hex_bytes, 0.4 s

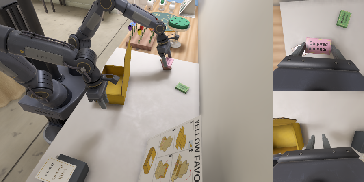R -107 543 425, 20 98 -3, -12 0 -99, 25. L 239 601 841, 39 91 -17, -42 0 -91, 88. Base. Camera 686, 4 73 68, 100 -6 0

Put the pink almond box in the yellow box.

800800800800800800C5D3C881D4D283E81376538D800800800
